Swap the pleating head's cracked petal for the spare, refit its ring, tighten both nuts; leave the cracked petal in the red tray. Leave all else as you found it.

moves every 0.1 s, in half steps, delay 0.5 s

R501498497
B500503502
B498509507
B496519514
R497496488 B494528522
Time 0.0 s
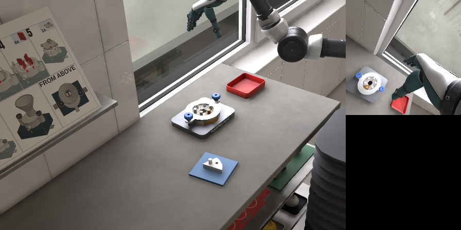C536 R520658595500600500422500563096t515488623i521606624m504606625r487607622l472604602e593669580

B492537529
B490544534
B489550538
B488554541
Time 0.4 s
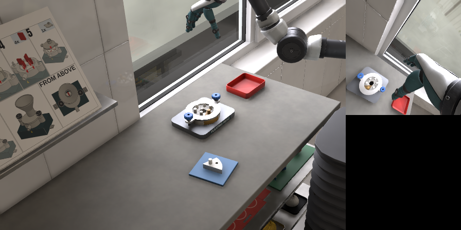C536 R519658592500600499421500562096t515488623i521606624m504606625r487607622l472604602e592669578

B487556544
B486558545
B487558545
B488555543
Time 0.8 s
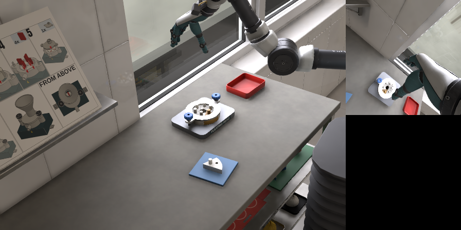C536 R505658563500600500416500554096t515488623i521606624m504606625r487607622l472604602e580669559

B488551540
B489547537
B491540531
B493533526
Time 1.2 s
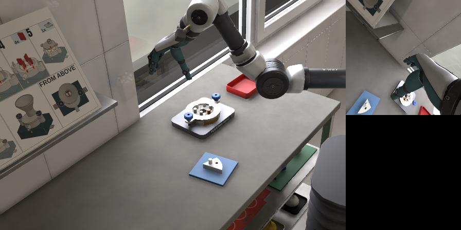C536 R489658522500600500410500543096t515488623i521606624m504606625r487607622l472604602e565669528

B495524519
B497515512
hold
hold
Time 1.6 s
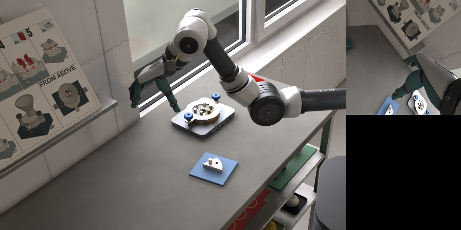C536 R481658482500600500405500532096t515488623i521606624m504606625r487607622l472604602e555669497

B500500500
R502500500
Re502500496
Re506498494
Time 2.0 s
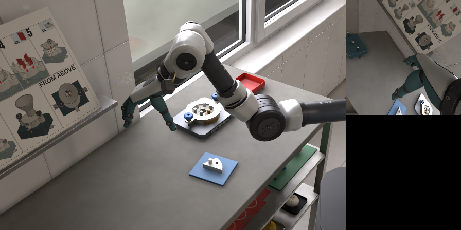C536 R478658465500600500404500528096t515488623i521606624m504606625r487607622l472604602e551669481

Re508494494
Re510494494
R502500498e508496494
R502496498e508492496
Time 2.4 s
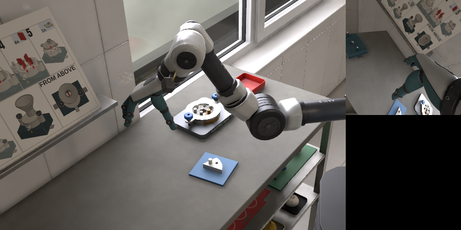C536 R478658467500600500404500528096t515488623i521606624m504606625r487607622l472604602e551669480

R502498498e504494498
R502496498
R502498498
hold
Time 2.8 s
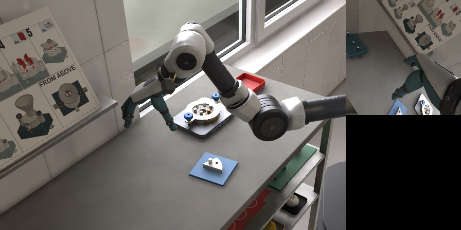C536 R478658466500600500404500528096t515488623i521606624m504606625r487607622l472604602e553669479

hold
hold
hold
R504490498
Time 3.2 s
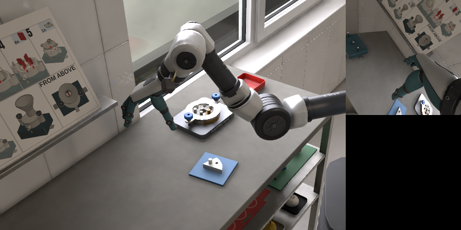C536 R478658466500600500404500527096t515488623i521606624m504606625r487607622l472604602e554667478

R504478498e502478502
R504462498e506460502
R504446496e508444502
R504442496e506438504
R502444498e506438504
R500444498e506440504
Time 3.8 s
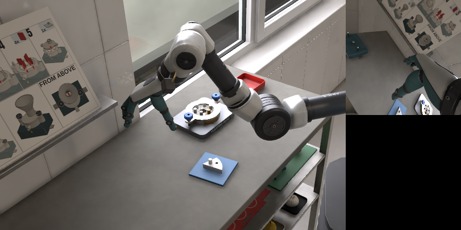C536 R478658466500600500404500527096t515488623i521606624m504606625r487607622l472604602e554667478

R500448498e506444502
R500452498e506448502
R500454500e504452502
R502454500e504452502
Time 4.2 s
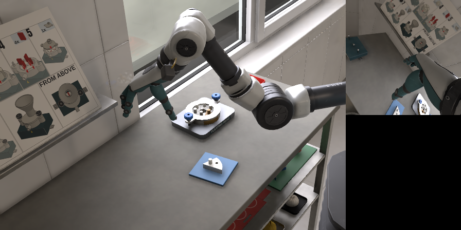C536 R479649466500600500404500527096t515488623i521606624m504606625r487607622l472604602e555658479

R502452498e504450500
R502452498e504450500
R500456498e502454500
R500466498e502466498
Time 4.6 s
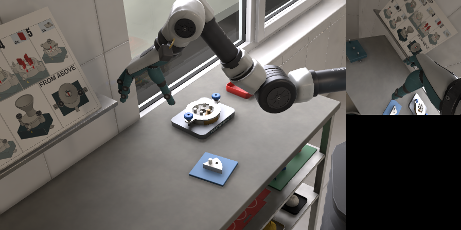C536 R479638466500600500404500527096t515488623i521606624m504606625r487607622l472604602e556646479

R502482496
R502494496
hold
hold
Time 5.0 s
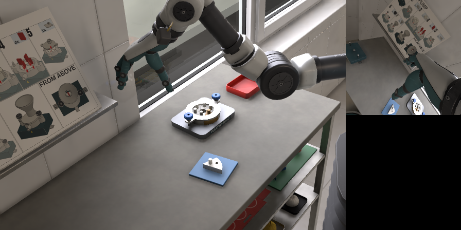C536 R478629466500600500404500528096t515488623i521606624m504606625r487607622l472604602e557636479

hold
hold
hold
Ri499500500m500490500r500497501
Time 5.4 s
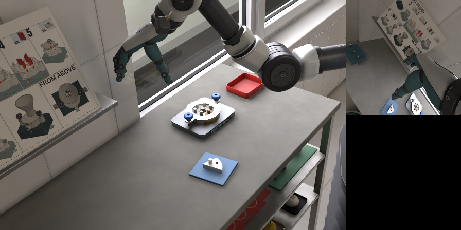C536 R478625466500600500404500527096t515488623i521606624m504606625r487607622l472604602e557632479

Ri497500500m500466493r500476499l501488505
Ri495500500m501445471r501442481l505457504
Ri495500500m502452457r502441455l507438480
Rm502474462r503464451l505451456
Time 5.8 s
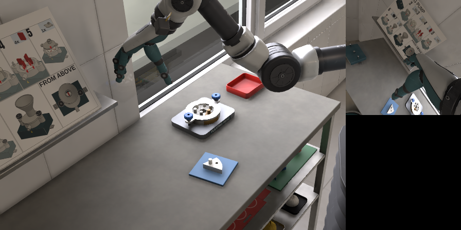C536 R478625466500600500404500527096t515488623i521606624m504606625r487607622l472604602e557632479

Rm501493480l503479459
Rm500498493
Rm500500495l500501492
Rr500500498
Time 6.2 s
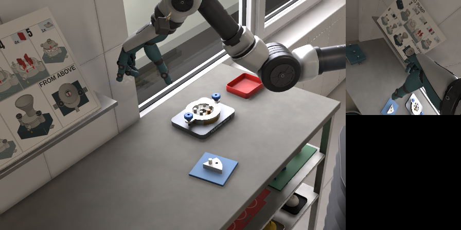C536 R478625466500600500404500528079t515488623i517605624m505558607r488561612l475573609e557632479

Rr500500498l500501497
Rr500501497
Rr500500498
Rr500500498
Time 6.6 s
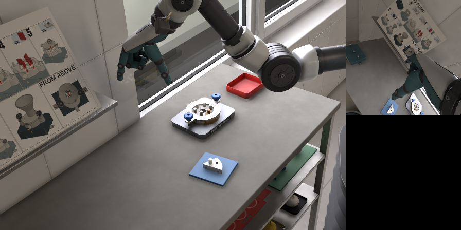C536 R478625466500600500404500528072t515488623i515605624m506543578r490540571l479538564e557632479

hold
hold
hold
hold
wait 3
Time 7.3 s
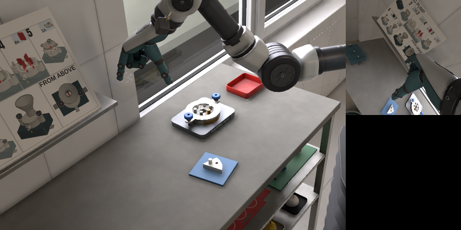C536 R478625466500600500404500528072t515488623i515605624m506544574r490540567l479539560e557632479

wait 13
E490501
E466503
E433506
E400509
E374511
E359512
E357512
E370511
E395509
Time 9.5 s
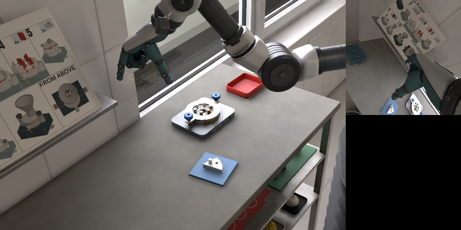C536 R478625466500600500404500528072t515488623i515605624m506544574r490540567l479539560e557632479

E429506
hold
hold
hold
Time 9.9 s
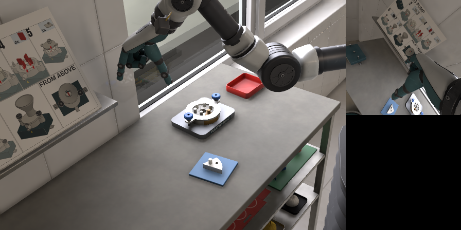C536 R478625466500600500404500528072t515488623i515605624m506544574r490540567l479539560e557632479

hold
hold
hold
hold
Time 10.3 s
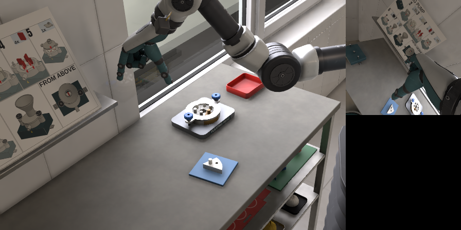C536 R478625466500600500404500528072t515488623i515605624m506544574r490540567l479539560e557632479

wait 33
R507502516502504501500t500502501i500496501
R510508534502510504500t500512502i500483502
R515516557503514506500t500512501i500483501
R519520571505518507500t500513500i500487500
R521522587507522508500i500489500
R522524594506524510500t500503498i500489500
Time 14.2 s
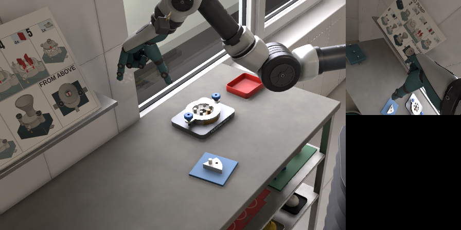C536 R478625466500600500404500528072t515488623i515605624m506544574r490540567l479539560e557632479

R520524597506524510500t500504498i500495500
R523526599507526511500t500511500i500496500
R524526597507524511500t500513500
R525526596508524509500t500513500i501485498m500500499r500500498l500500499
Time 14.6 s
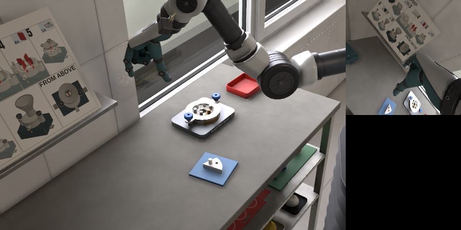C536 R480628476496600502407496536051t515500626i515587625m506544574r490540566l479539560e558640481

R523524592508524509500t500502500i500499500m500499500r500500499l501500500
R521522587507522508500t500510498i501490498m500500499l500500499
R518518573507520508500t500499500i500506501m500500501r500500501l500500501
R513514556505516507500
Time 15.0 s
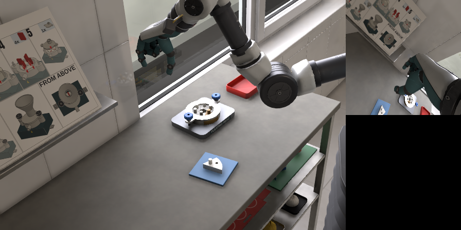C536 R484634496490599507415488550038t515508624i515578625m506544574r490540566l479539560e560651488

R508506530i499507501
hold
R502496497
Rl500500499
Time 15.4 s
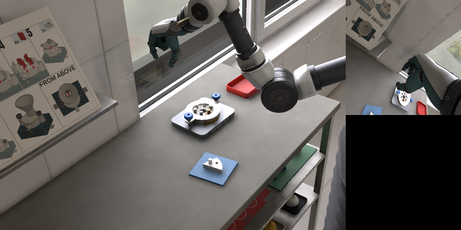C536 R488639516485598513425480563023t515519624i516571625m506543574r490540565l479539559e564660497

hold
hold
hold
R503494495
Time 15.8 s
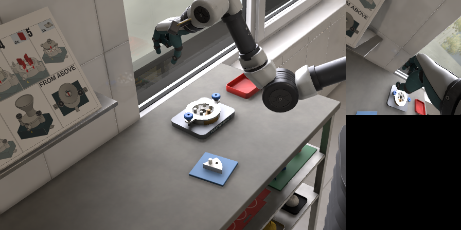C536 R490641524482597516430476567027t515518624i515576625m506543575r490540566l479539560e566663502

hold
hold
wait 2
R503496499
R500496504502504501500
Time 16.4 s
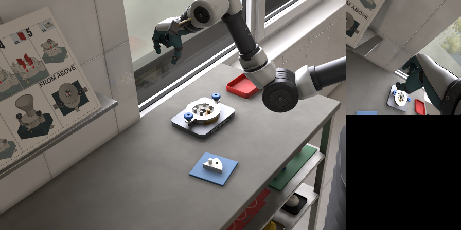C536 R490641524483597517430476567027t515517624i515576625m506543575r490540566l478539559e566663501

R497498512502508504500
R495500520505512507500
R495500529507516511500
R493500540508520514500
R491500548511522518500
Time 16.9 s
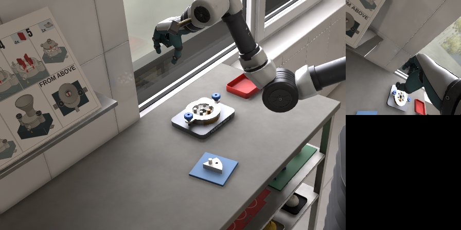C536 R490641524483597517430476567027t515517624i515576625m506543575r490540566l478539559e566663501

R491498555512524519500
R493496563516526523500
R495494569520528525500
R497492572523528527500
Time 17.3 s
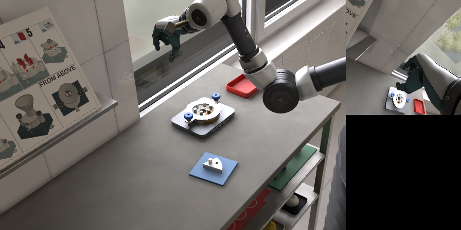C536 R488641529479595522438470572027t515517624i515576625m506543575r490540566l478539559e566664502

R500486576527528529500
R503482578530526531500
R505478575535524532500
R508472570538518534500
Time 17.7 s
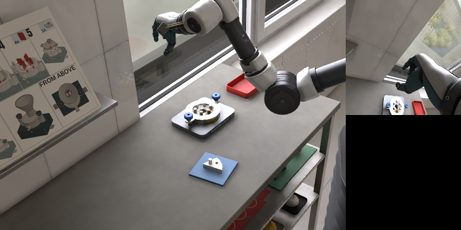C536 R486641542471589534456456578027t515517624i515576625m506543575r490540566l478539559e568666504

R509470563543514534500
R508466553548508533500
R505464542550500529500
R502466532552492526500
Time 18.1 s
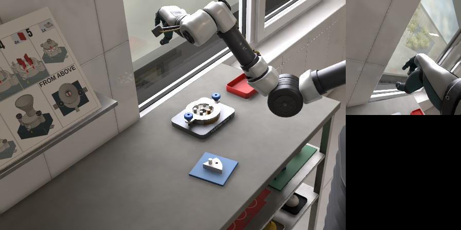C536 R485639558462574555481435574027t515517624i515576625m506543575r490540566l478539559e571671506

R496470519551486520500
R491478504551478516500
R484488491550470510500
R479504481546464501500
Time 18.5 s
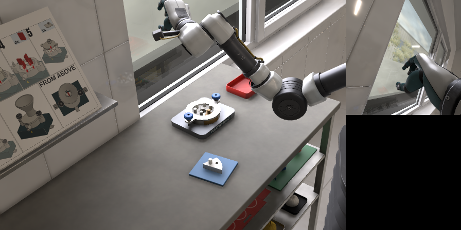C536 R486632572454545577504415552027t515517624i515576625m506543575r490540566l478539559e575675509

R474522473542458492500
R471538467538454483500
R472558465529452473500
R473574466522450466500e534516525
